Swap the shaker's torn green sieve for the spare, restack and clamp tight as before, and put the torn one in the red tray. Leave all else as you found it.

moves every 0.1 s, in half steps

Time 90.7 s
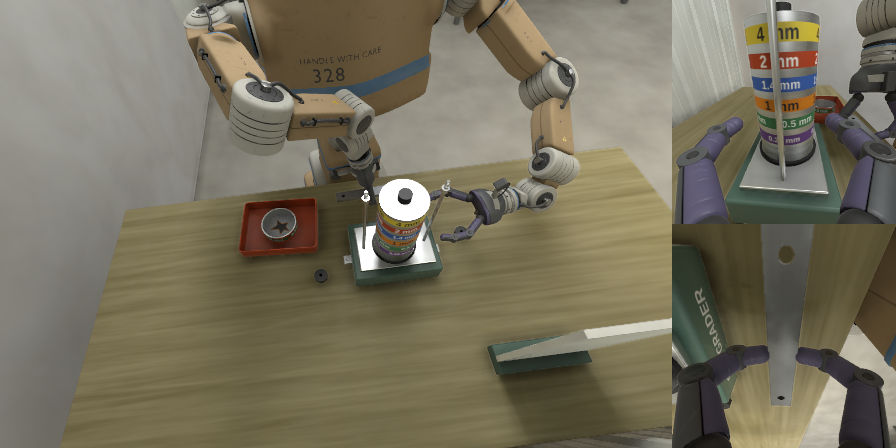C561 R517678377522598503489500599023t500478630i500518631e467578346 L552653340402501479479500598088t500552646i500448647e620620410

R498394500t500507496i500490495e482420506 L542506512496510480500t500496500i500512500
R498394502500500500500t500508496i500489495e476422508 L524510508494512472500t500495500i500512500
R496396502e474426512 L512510506492514468500t500493500i500512500
R498394502e470426516 L512510506492516468500t500492500i500505500
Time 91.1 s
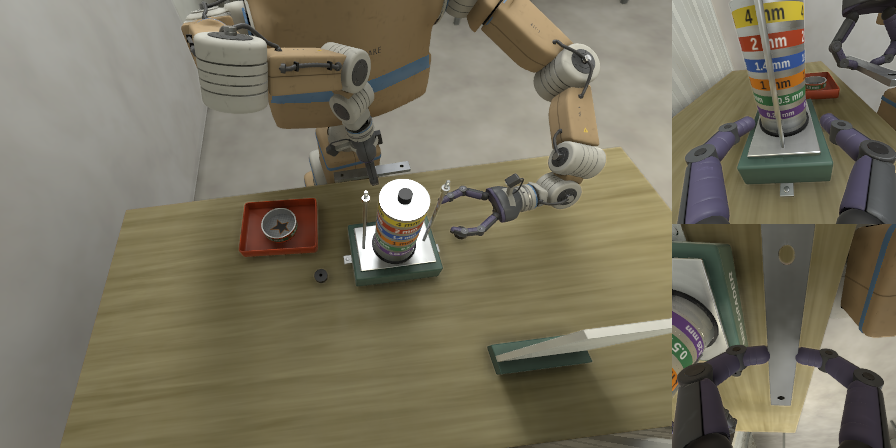C561 R517653377522598502489500599023t500479630i500518630e462560348 L561656342403519487488508599066t500545646i500463647e623611406

R498396502e468432518 L510510506492514468500t500492500i500505500
R498396502e466436520 L510510506492514466500t500494500i500501500
R498394502e466440524 L510512506494514466500t500493499i500515497
R500398500e468446524 L508512506494514468500t500496500i500502500
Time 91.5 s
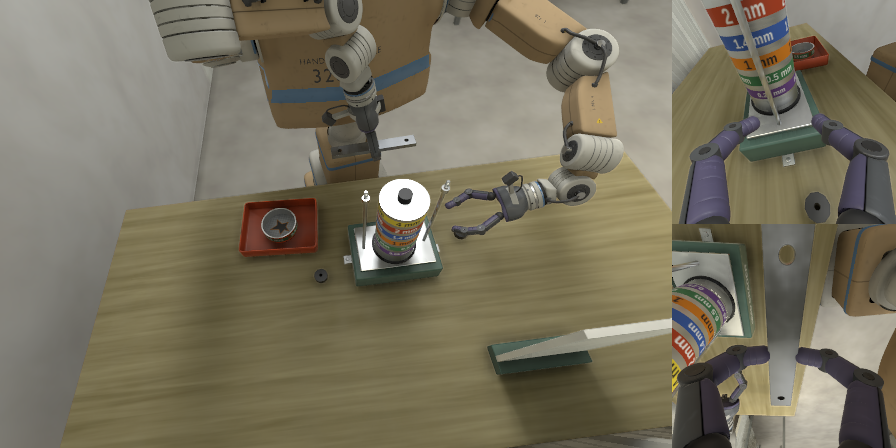C561 R517633377522598502489500599022t500479630i500518630e455545353 L564659343408539494500515599055t500538646i500466647e623601401

R502408490e472456522 L508510506492516466500t500496500i500505499
R506422478e478466520 L510510506492516466500i500495501
R510436462 L508512506494514468500
R513450448 L508512508494514468500
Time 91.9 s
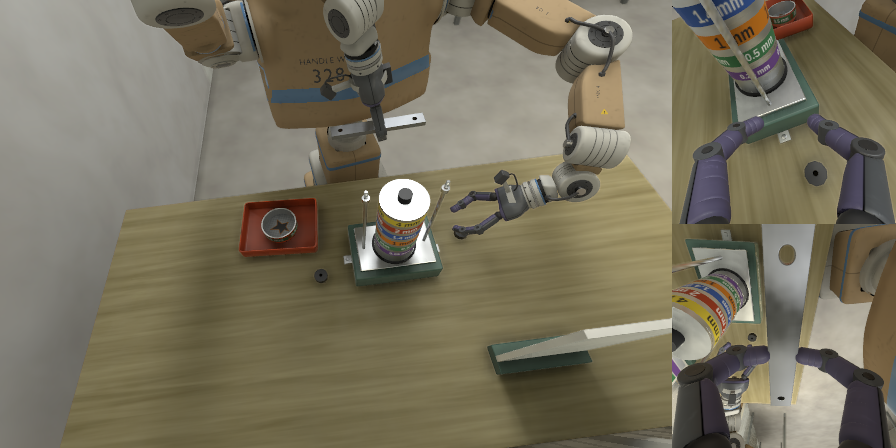C561 R519613372522598503489500599022t500479630i500518630e450537358 L567663344421562502517519597046t500533646i500470646e621593397

R517468432 L508512508492514468500
R521482418 L508512506492514468500
R525492410 L508512506492514466500e484464480
R525498406498502498500 L508512506492514466500
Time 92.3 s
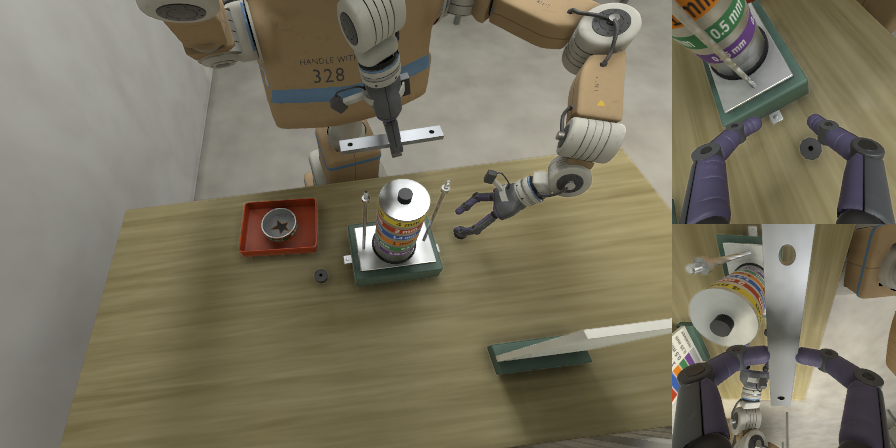C561 R524609354521598503489499599022t500479629i500518630e453537359 L570667346439579505532519593047t500533646i500469647e619586394

R523500410 L508512508494514466500
R519502420 L510512508494514468500
R513510446 L508512508492516468500
R508518470 L508514508492516466500
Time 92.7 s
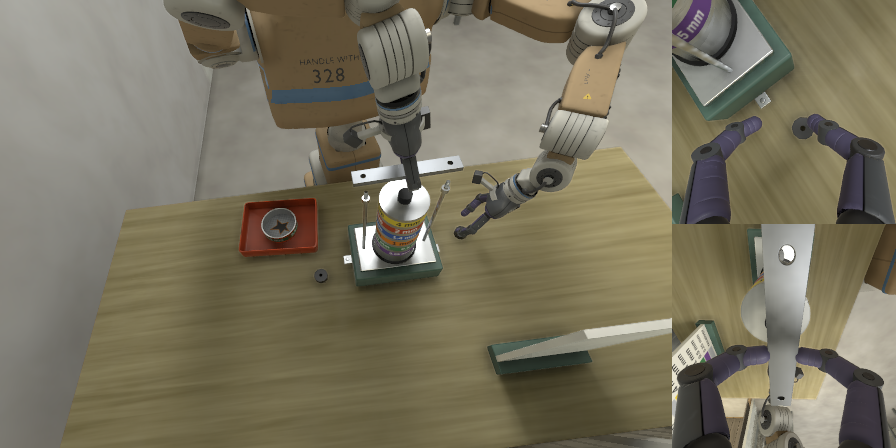C561 R528609338522597503489499599022t500479630i500518630e461540359 L573670347458590506544515589047t500533646i500469647e615581391

R502524488 L506512508492514466500
R498524498 L506512508492514468500
R496514502 L508514508492514468500
R496502502 L508516508494512468500
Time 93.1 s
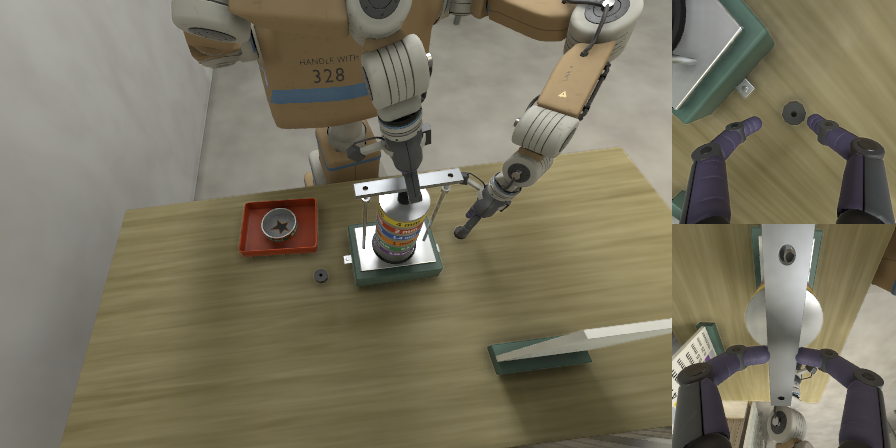C561 R529615335522597502489500599022t500479629i500518630e462543358 L576675348484599503558507581047t500533646i500469647e610578388

L506516506494512474500
L504520506496510480500
L502524504498504488500
L500524502
